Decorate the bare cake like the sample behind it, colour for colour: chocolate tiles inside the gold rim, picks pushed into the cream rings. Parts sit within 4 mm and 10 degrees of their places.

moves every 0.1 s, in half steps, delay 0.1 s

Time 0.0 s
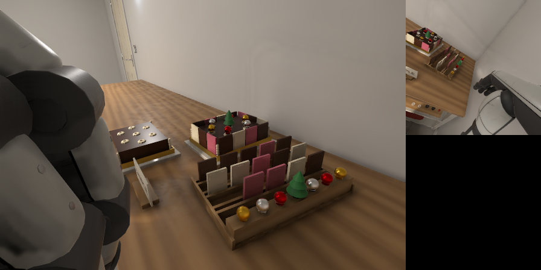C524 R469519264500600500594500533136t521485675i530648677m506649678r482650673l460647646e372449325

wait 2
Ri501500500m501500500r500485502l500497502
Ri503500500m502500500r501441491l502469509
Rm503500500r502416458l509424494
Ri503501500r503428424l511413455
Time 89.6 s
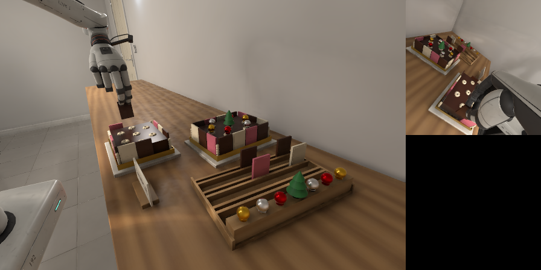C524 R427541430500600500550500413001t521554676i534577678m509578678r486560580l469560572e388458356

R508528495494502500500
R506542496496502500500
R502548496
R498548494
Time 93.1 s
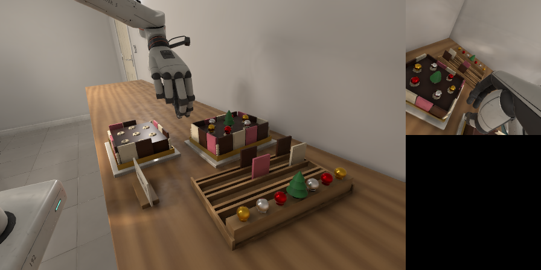C524 R487547400499600498545499411019t521547677i534586678m509587678r486558593l470555585e407459350

R596504451500502498500r500499501
R594504453
R594504451502502496500
R594504451
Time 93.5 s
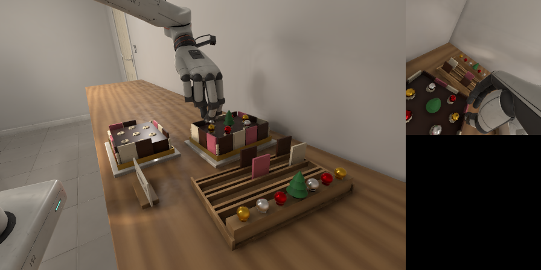C524 R505548391499600498544499410019t521547677i534586678m509587678r486557594l470555585e414462350

R594504451500502498500
R592504453500502498500
R594504453500502496500
R592504453500502496500
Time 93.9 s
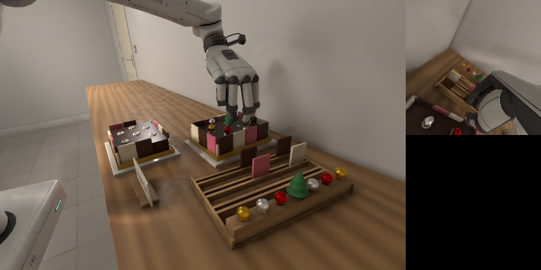C524 R529549380499600499543500409019t521547677i534586678m509587678r486557594l470555585e429471350

R594506453502502498500
R592506453
R586510457500502496500
R575516462
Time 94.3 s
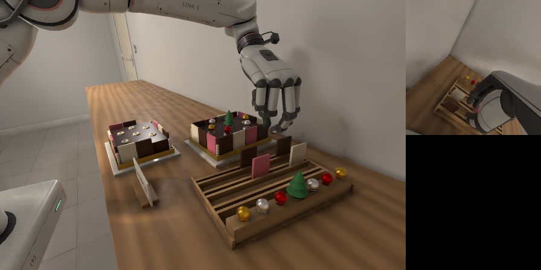C524 R549550370498600500541500409019t521547677i534586678m509587678r486557594l470555585e443483349

R554524472
R533526483
R515516493
R504506498
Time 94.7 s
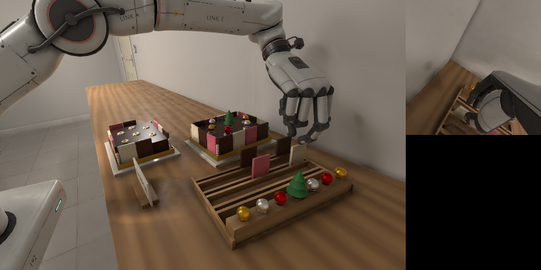C524 R559555365499600500541500409019t521547677i534586678m509587678r486557594l470555585e448490349

hold
R498498500
hold
hold
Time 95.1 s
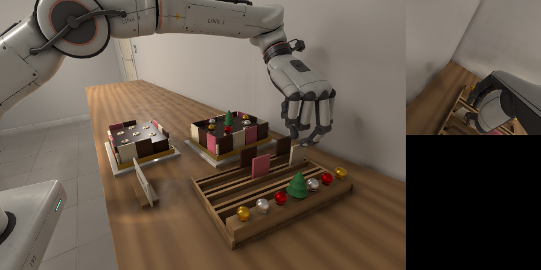C524 R560556365500600500541500409019t521547677i534586678m509587678r486557594l470555585e449491349

hold
R498496500
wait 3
R494516498t500505500i499495500m500495500
R492530495
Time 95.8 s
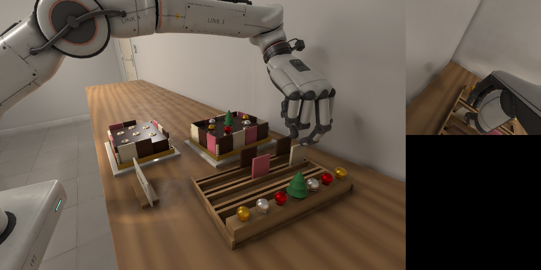C524 R560555365500600500541500409019t521547677i534586678m509587678r486557594l470555585e449491349

R494526496t500505500i500495500m500495500
R498514498t500505500i500495500m500495500
R498506500502502500500t500504500i500495500m500495500
Rt500505500i500495500m500495500
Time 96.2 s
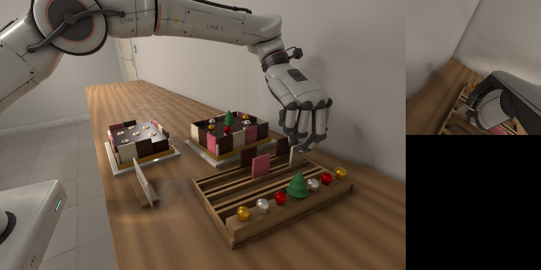C524 R559561365500600500541500409006t521553677i534580678m509580678r486557594l470555585e448490349

R498498498500500500500t500500499i500499500m500498500
Rt501504498i499498499m499499499r500500499l500500499
Rt501508497i499497498m499497498r500500496l500500497
R498494498t501512497i499496498m499496498l501500496
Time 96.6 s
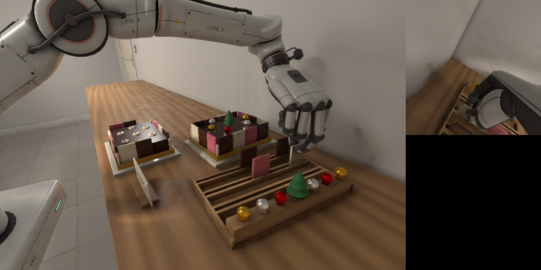C524 R559561365500600500540500408004t521553677i534578678m509578678r486557594l470555585e448490349

R498470498t501511497r500500496l501501496
R498440498r500500496l501501496
R496414500t501509497i499495498r500500496l501501496
R492404503500498500500r500501496
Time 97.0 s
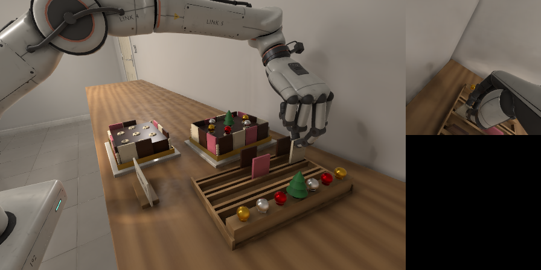C524 R559555365500600500540500408002t521555676i534578678m509578678r486557589l470556580e448489348

R467414517r500501496l500501497
R439434533500498500500
R420460546r499501496l500501497
R412484549500498502500
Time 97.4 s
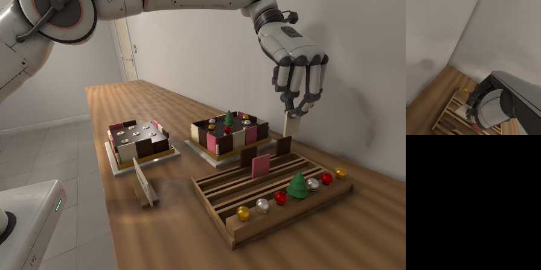C524 R550536370501600500542500409002t521555676i534578678m509578678r486557584l470557576e439479349

R408498551500496502500r499501497l500501497
R408502553
R408504553r500502498l500501498
R408504551500498502500
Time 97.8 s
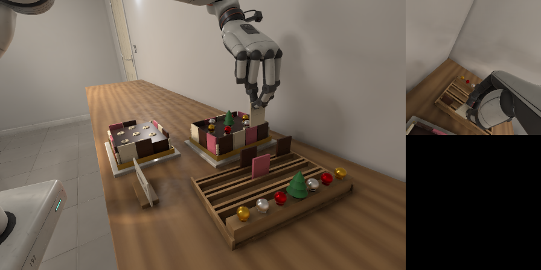C524 R530536382501600500543500410002t521555676i534578678m509578678r486558581l469559573e425468350

R408504551
R410504551500498504500m500495498r499502499
R408504551500498504500
R408502551500498502500
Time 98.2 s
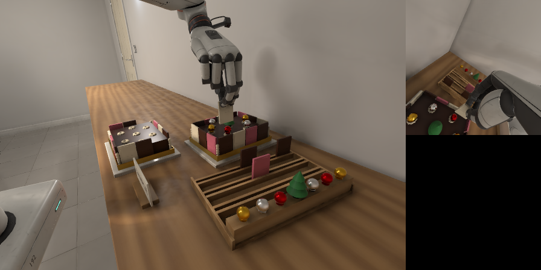C524 R511537393501600500545500411002t521555676i534578678m509578678r486560579l469559572e415463350

R408504553500498502500
R410504551500498502500
R408504551
R408502551502498502500
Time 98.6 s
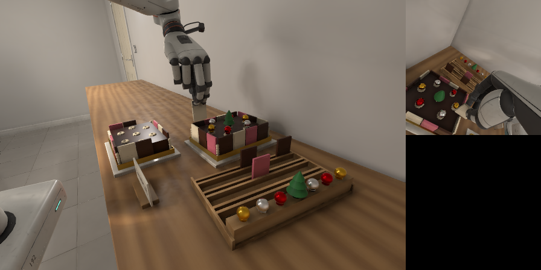C524 R493538404501600500546499411002t521555676i534578678m509578678r485561579l469559572e409461352

R408504551
R410502551500498502500
R408504551500496504500
R410504549t500508498i499495499
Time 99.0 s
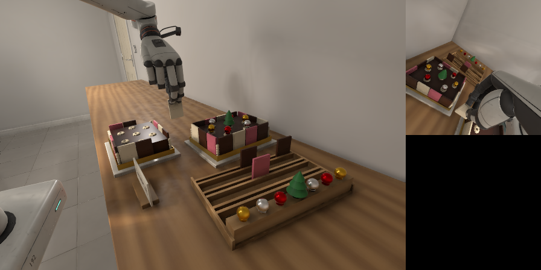C524 R473538415502600500547499412002t521555676i534578678m509578678r485561579l469559572e402460354

R410504549502498502500
R410504551
R414504549500498502500
R422504546
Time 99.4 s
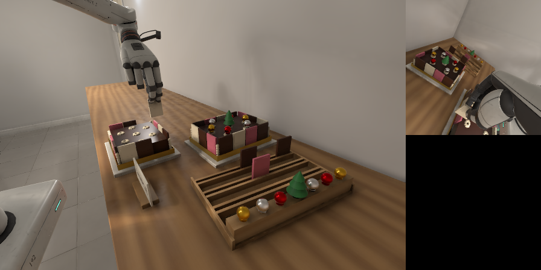C524 R453540427501600500549499413002t521555677i534577678m509578678r485561579l469559572e396460358

R439502535502498502500
R456500523
R475500510
hold
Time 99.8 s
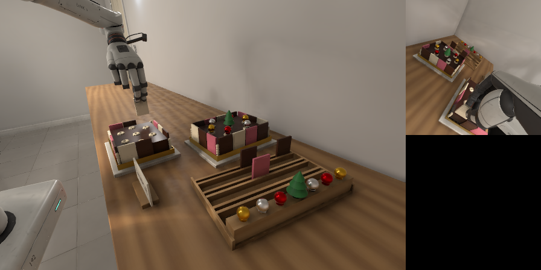C524 R438540436501600500550499413002t521555677i534577678m509578678r485561579l469559572e392463363

hold
R502498498
hold
hold
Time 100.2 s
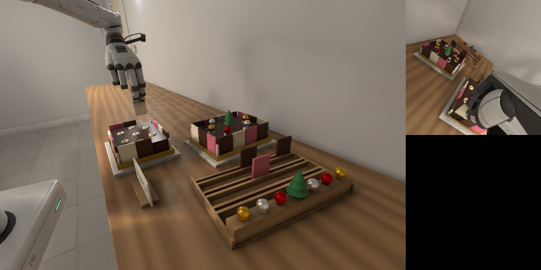C524 R438540436500600500550500413002t521555677i534577678m509578678r485561579l469559572e392463363

hold
R502500496
hold
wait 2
R500508496496500498500
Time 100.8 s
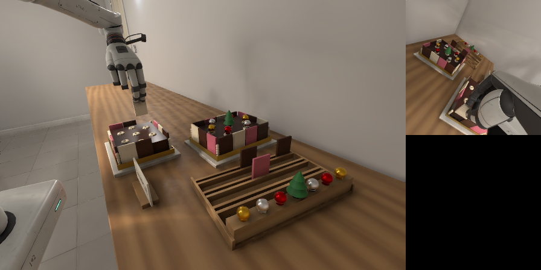C524 R439541436500600500550500413002t521555677i534577678m509578678r485561579l469559572e392463363

R500520494492500497500
R498522496494500498500
R496516496
R496512494
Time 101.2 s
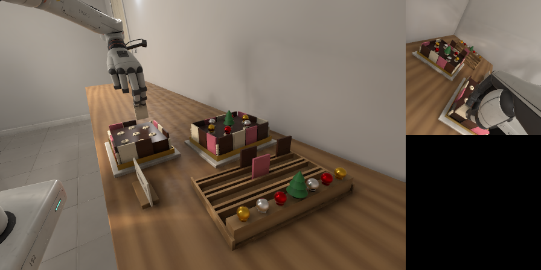C524 R439545435502600496550496413002t521555677i534577678m509578678r485561579l469559572e392464365

R496512496
R496522496
R498534496
R502542496
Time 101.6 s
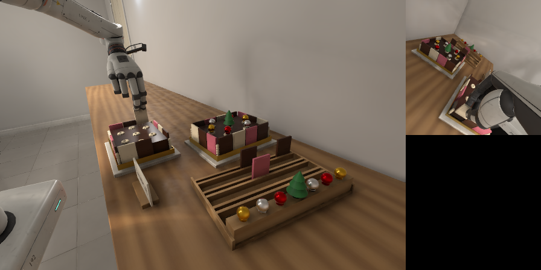C524 R438549434502600496550496413002t521555677i534577678m509578678r485561579l469559572e392464365

R504542496
R502536496
R500528496
R502514498
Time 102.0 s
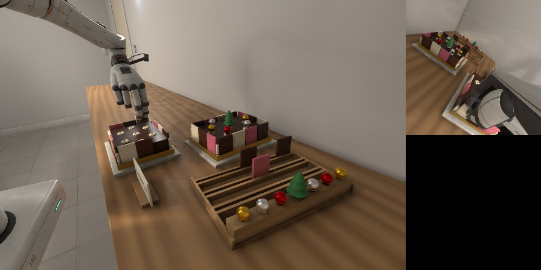C524 R439558434502600496550496413002t521555677i534577678m509578678r485561579l469559572e393465367

R500508498
hold
hold
hold
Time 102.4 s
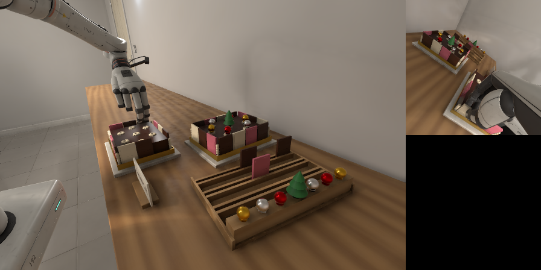C524 R439560434502600496550496413002t521555677i534577678m509578678r485561579l469559572e393466368

R500498496
Rt500507498i499497499m500497498
R500500498t500502499i500499499m500499499
R500502498t500499500i500501500m500501500
Rt500498500i500501500m500501500
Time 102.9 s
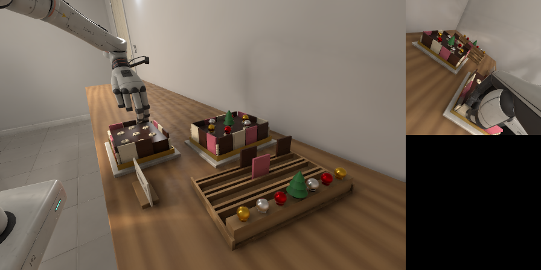C524 R439560434502600496550496413002t521554677i534578678m509578678r485561579l469559572e393466368

Rt500498500i500502500m500502500
Rt500498500i500503500m500503500
R500496498t500495500i500506500m500506500r500499502l500499502
R500474498t500494500i500507500m500506500
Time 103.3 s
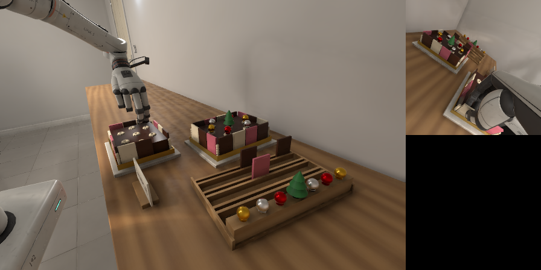C524 R439561434502600496550496413007t521552677i534580678m509580678r485561579l469559572e393466368

R506450494r500497509l501497507
R531438482500502500500r500498506l501498505
R559440469l501498508
R582458458500502502500t501500500r501498505
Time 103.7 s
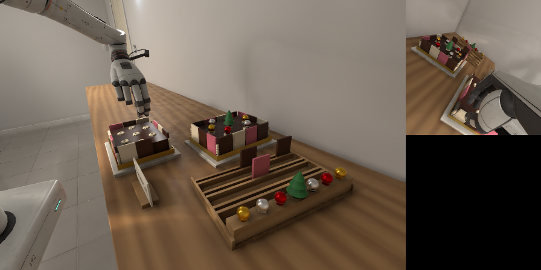C524 R442552433502600496549496413019t521546677i534587678m509586678r486558586l469556578e394464365

R592482453l501499505
R596496449500502500500r500499504l501500503
R596502449502504498500r500500502
R596504449r500501502
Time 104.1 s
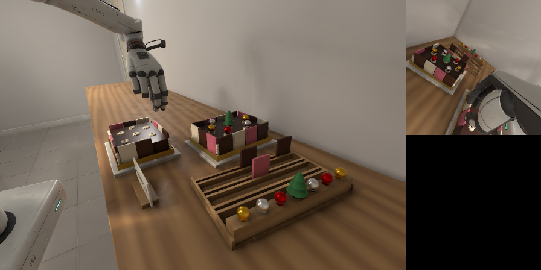C524 R464547422500600497548497412019t521546677i534587678m509586678r486556592l470555584e401462359

R596502449500502498500r500501502
R596502449500502498500
R596504449500502498500
R596504449500502498500
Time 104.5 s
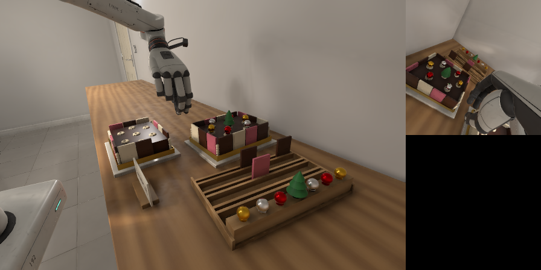C524 R482547412500600498546498411019t521546677i534587678m509586678r486557593l470556585e407463357

R596502451500502498500
R598504450502502498500
R596504449502504498500
R596502449
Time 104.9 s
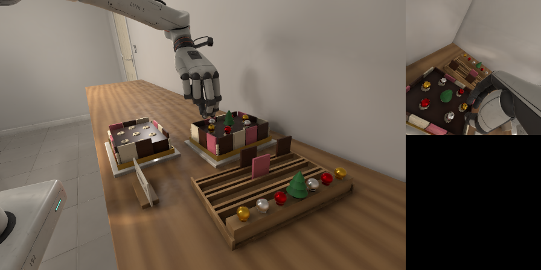C524 R504548402499600498545499410019t521546677i534587678m509586678r486557594l470556585e416466356

R594502451
R594502451500502496500
R594504451502502496500
R596504451502502498500
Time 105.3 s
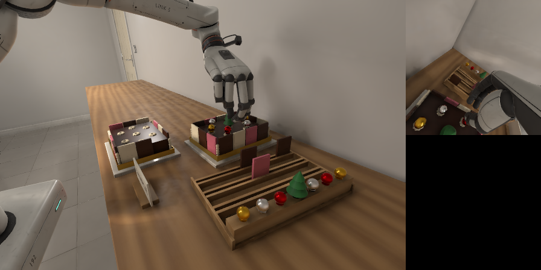C524 R528549390499600499542499409019t521546677i534587678m509586678r486557594l470556585e431475355

R596504449
R588510453500502498500
R580514458502502496500
R556522472502502496500
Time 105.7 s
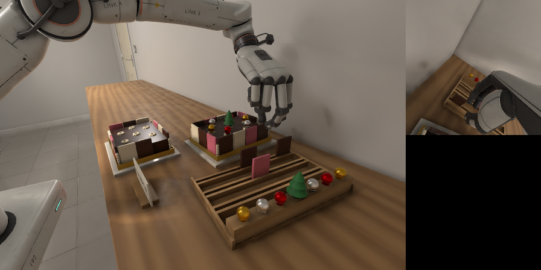C524 R546550380499600499541500409019t521546677i534587678m509586678r486557594l470556585e441485354

R533526483
R514518495
hold
hold
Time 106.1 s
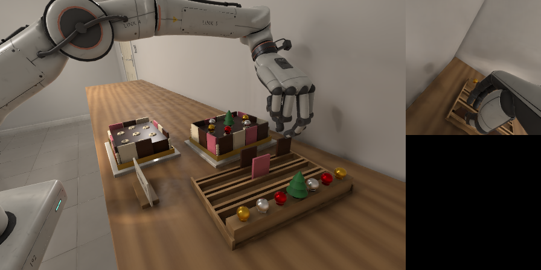C524 R555555376499600500540500409019t521546677i534587678m509586678r486557594l470556585e447492354

hold
R498500498
hold
R498508498t500505500i500495500m500495500
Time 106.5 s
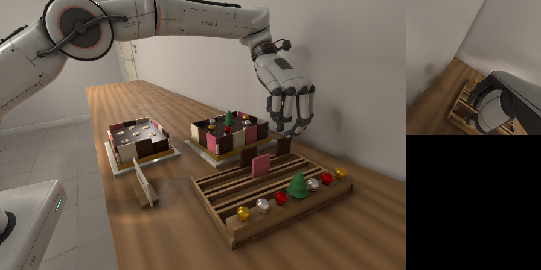C524 R555555376500600500540500409019t521546677i534587678m509586678r486557594l470556585e447492354

R498524498
R498530498i500495500m500495500
R498524498t500504500i500495500m500495500
R498512500t500504500i500495500m500495500
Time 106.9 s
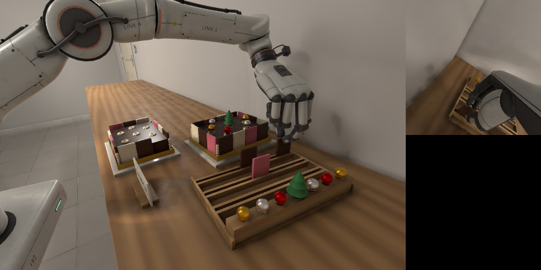C524 R555560376500600500540500409010t522551677i534582678m509582678r486557594l470556585e447492354

Rt500504500i500495500m500495500
Rt499500500i500494500m500495500
Rt500503499i500499499m500499499
Rt501507497i499498498m500498498r500500498l500500498
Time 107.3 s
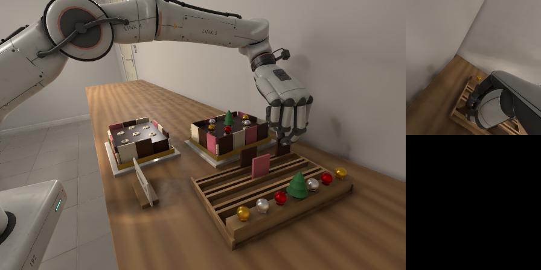C524 R555561376500600500540500409003t521552677i534577679m509577679r486557594l470556585e447492354

Rt501513496i499498498m499498498r500500496l501500496
R498482498t501511497m499496498r500500496l501501496
R498454498t501509498i499495499r500500496l501501496
R498426498500494500500m500495498r500500496l501501496
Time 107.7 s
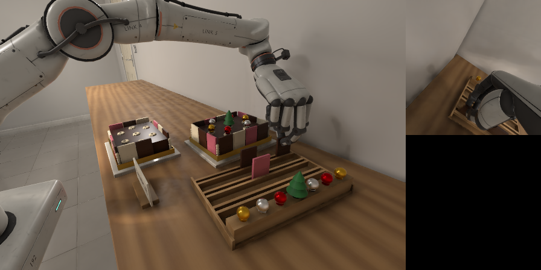C524 R555559376500600500540500409002t522555676i534578678m509577678r486557590l470556581e447492354

R498410498500480500500r500500496
R490406503500470500500r500501496l500501497
R471410514500466500500t501509497r499501496l500501497
R448434528500466500500
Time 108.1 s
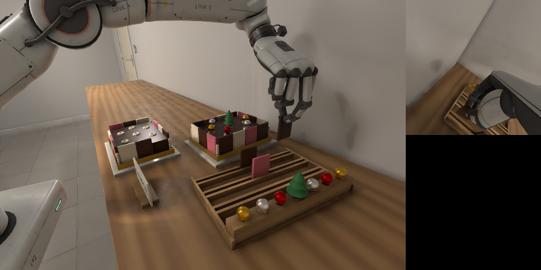C524 R554540377500600500555500416002t522554677i534577678m509577678r487557585l470557577e440481350

R429462538500464500500r499501496l500501497
R418484544502464500500
R414496545502466500500
R412502545502466500500r500502499l500501499
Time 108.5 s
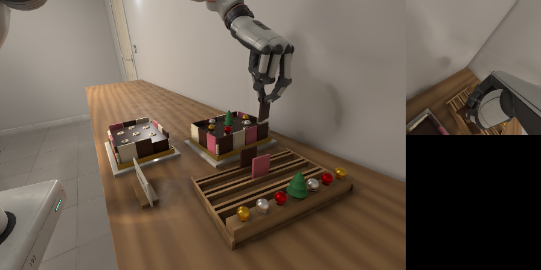C524 R540534385500600500574500432002t522554676i534577678m509577678r486558581l469559574e426468347

R414504545500466500500
R414504545500466500500
R414504545502464502500r499502499
R412504545502464502500
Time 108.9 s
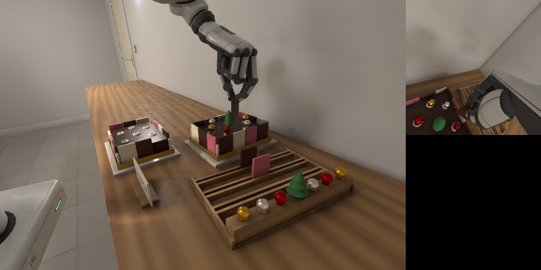C524 R519535397501600499590499457002t522554676i534577678m509577678r486560580l469560573e407456340

R414502545502466502500
R416504546502466502500
R414504545502464502500
R414504545502464502500
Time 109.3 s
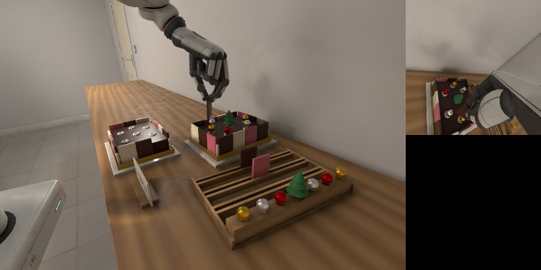C524 R500537407500600500599500483002t522554676i534577678m509577678r485561580l469560573e396451334

R414504543502464500500
R416504544502466502500
R416504545502466502500
R414504545502464502500
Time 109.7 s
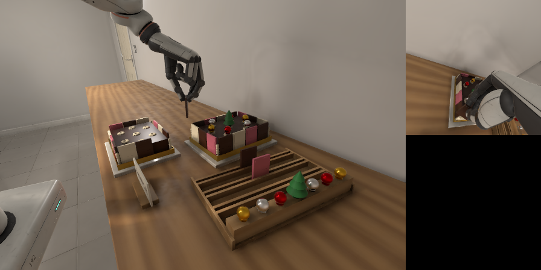C524 R481538417501600500599499510002t522554676i534577678m509577678r485561580l469560573e389449328

R414504545502464502500
R416504545502466502500
R422504542500468502500
R431502537502470502500
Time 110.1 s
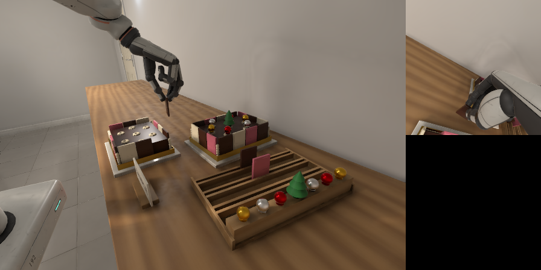C524 R463540428501600500593499536002t522554676i534577678m509577678r485561580l469560573e384449324

R447500530502476502500
R467500517502486504500
R487500507
hold
